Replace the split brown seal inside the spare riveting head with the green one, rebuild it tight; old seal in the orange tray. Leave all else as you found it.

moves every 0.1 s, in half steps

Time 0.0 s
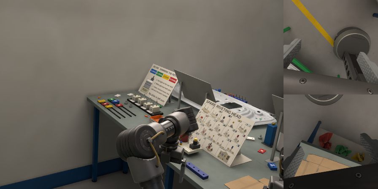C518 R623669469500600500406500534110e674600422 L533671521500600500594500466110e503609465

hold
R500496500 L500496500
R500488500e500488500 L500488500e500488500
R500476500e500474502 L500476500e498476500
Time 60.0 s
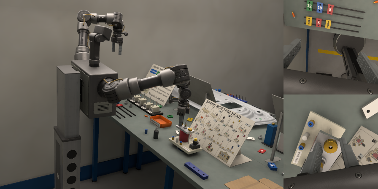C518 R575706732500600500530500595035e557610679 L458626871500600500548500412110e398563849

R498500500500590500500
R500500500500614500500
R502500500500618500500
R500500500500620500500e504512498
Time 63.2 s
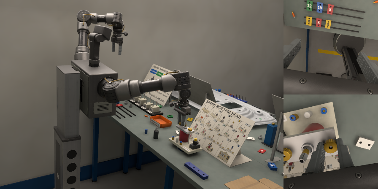C518 R575706732500600500436500577023e560618676 L458626871500600500548500412110e398563849

R500500500500382500500
R500500500500382500500
R500500500500380500500e495480507
R500500500500380500500
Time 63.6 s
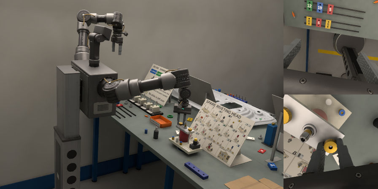C518 R575706732500600500401500515023e559615677 L458626871500600500548500412110e398563849

R500500500500380500500
R500500500500382500500e495482507
R500500500500380500500
R500500500500380500500e498496504
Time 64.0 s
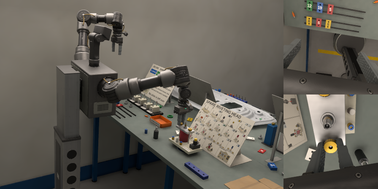C518 R575706732500600500423500436023e558611678 L458626871500600500548500412110e398563849

R500500500500382500500
R500500500500380500500
R500500500500380500500e502504498
R500500500500382500500
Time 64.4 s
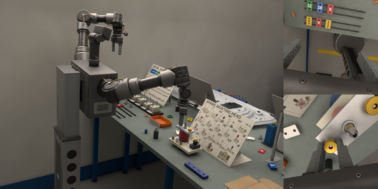C518 R575706732500600500508500400023e558611678 L458626871500600500548500412110e398563849

R500500500500382500500e500500500
R500500500500382500500e502504498
R500500500500380500500
R500500500500382500500e500502500
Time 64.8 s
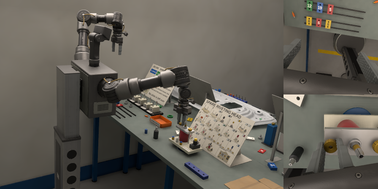C518 R575706732500600500579500439023e558611678 L458626871500600500548500412110e398563849

R500500500500382500500
R500500500500380500500
R500500500500380500500e502504498
R500500500500382500500
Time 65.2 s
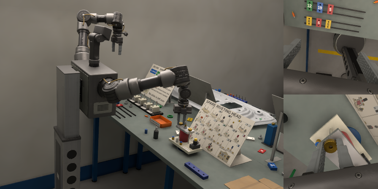C518 R575706732500600500598500519023e557611678 L458626871500600500548500412110e398563849

R500500500500380500500
R500500500500382500500e500500500
R500500500500382500500
R498500500500388500512
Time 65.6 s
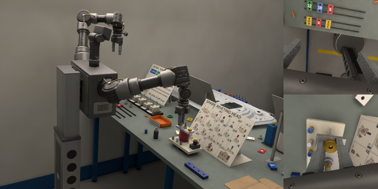C518 R575706732500600500552500586023e557611678 L458626871500600500548500412110e398563849

R498500500500428500500
R498500500500470502500
hold
R502500500500508500500
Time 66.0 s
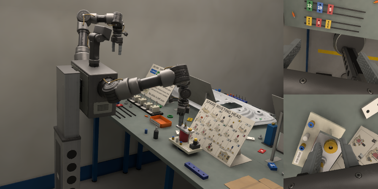C518 R575706732500600500531500595035e557610679 L458626871500600500548500412110e398563849

R500500500500548500500
R500498500500590500500
R500498500500614500500
R500500500500618500500
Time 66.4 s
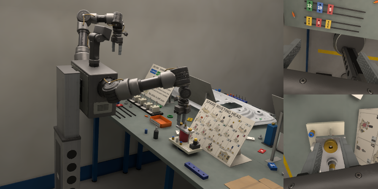C518 R575705732500600500574500567035e558612677 L458626871500600500548500412110e398563849

R500502500500620500500
R500500500500618500500
R500500498500620500500
R500500500500620500500e500498502
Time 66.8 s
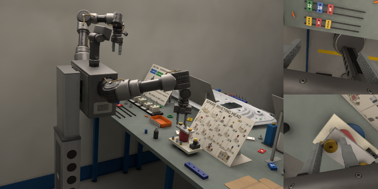C518 R575706732500600500598500479035e559617676 L458626871500600500548500412110e398563849

R500500500500620500500
R500498500500620500500e500500500
R500500500500620500500e498496502
R500500500500620500500
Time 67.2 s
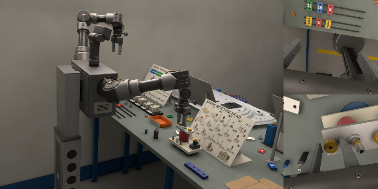C518 R575705732500600500548500413035e559616676 L458626871500600500548500412110e398563849

R500500500500618500500e500502502
R500502498500620500500e500500502
R500500500500620500500e498492504
R498498500500620500500
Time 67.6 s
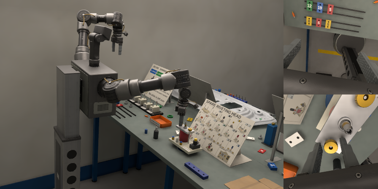C518 R575706732500600500477500403035e559616676 L458626871500600500548500412110e398563849

R498500500500620500500e502508500
R500500500500618500500e498496502
R500500500500618500500
R500498500500620500500e502506500
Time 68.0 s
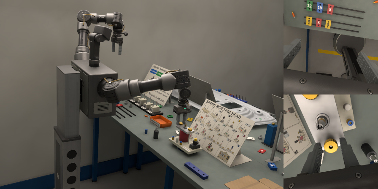C518 R575706732500600500407500463035e559616676 L458626871500600500548500412110e398564849

R500500498500620502500e500498500
R500500500500620500500
R500500500500618500500e500502500
R500500500500618500500e498496502
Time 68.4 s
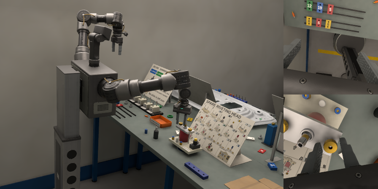C518 R575706732500600500411500545035e559617676 L458626871500600500548500412110e398563849

R500498500500620500500e498492500
R498500500500610500483
R500500498500574500500
hold
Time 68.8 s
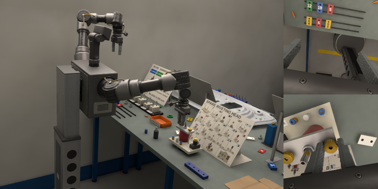C518 R575706732500600500455500589024e559617676 L458626871500600500548500412110e398563849

R500500500
R500500500500500500500
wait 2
R500500500500452500500
R500500500500406500500e495482505
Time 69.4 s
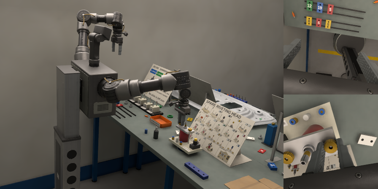C518 R575706732500600500446500584023e559617676 L458626871500600500548500412110e398563849

R500500500500382500500
R500500500500382500500
R500500500500378500500e495482507
R500500500500378500500
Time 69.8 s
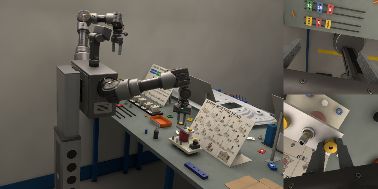C518 R575706732500600500401500516023e558613677 L458626871500600500548500412110e398563849

R500500500500380500500
R500500500500380500500e498494502
R500500500500380500500
R500500500500382500500
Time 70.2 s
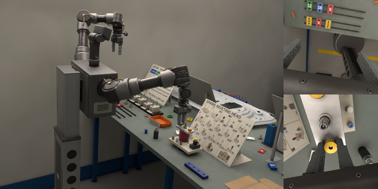C518 R575705732500600500423500436023e557611678 L458626871500600500548500412110e398563849

R500500500500382500500e502506498
R500500500500380500500
R500498500500380500500
R498498500500380500500e502504498
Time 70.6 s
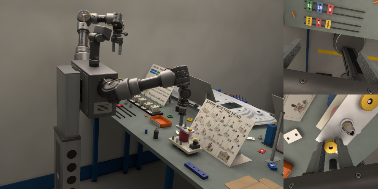C518 R575705732500600500486500401023e557611678 L458626871500600500548500412110e398564849

R498498500500382500500
R498498500500380500500
R500498500500382500500e500500500
R500498500500380500500
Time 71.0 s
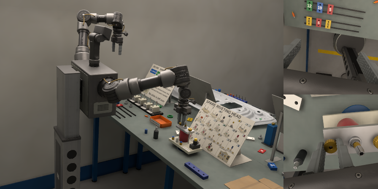C518 R575705732500600500565500424023e558611678 L458626871500600500548500412110e398563849

R500498500500382500500
R500498500500382500500e500500500
R500498500500380500500
R500498500500378500500
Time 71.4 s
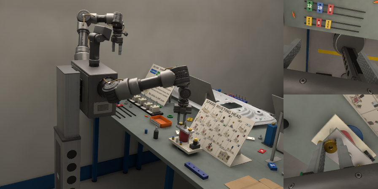C518 R575705732500600500600500508023e557611678 L458626871500600500548500412110e398563849

R500498500500380500500e502504500
R500498500500382500500
R500498500500382500500
R500498500500388500512
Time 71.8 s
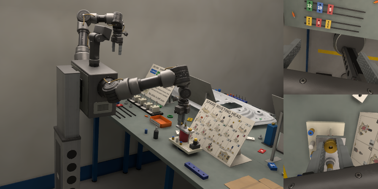C518 R575705732500600500560500580023e557610678 L458626871500600500548500412110e398563849

R500498500500428500500
R500498500500472500500
hold
R500500498500508500500
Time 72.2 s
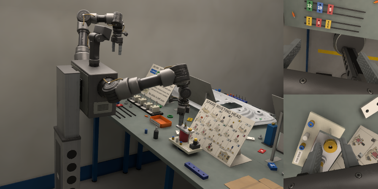C518 R575705732500600500531500595035e557609679 L458626871500600500548500412110e398563849

R500502498500546500500
R500502500500590500500
R500500500500616500500e504514498
R500500500500620500500
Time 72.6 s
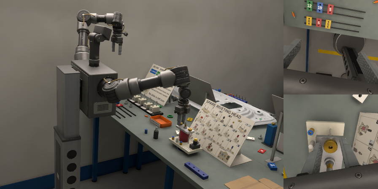C518 R575705732500600500575500567035e558611678 L458626871500600500548500412110e398563849

R498500500500618500500
R500500500500618500500
R500498500500620500500
R500500500500622500500e504512498
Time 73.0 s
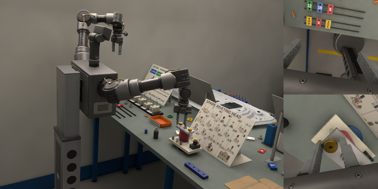C518 R575705732500600500599500488035e559615677 L458626871500600500548500412110e398564849

R500500500500620500500
R500500500500618500500e498494502
R500500500500618500500
R500498500500620500500
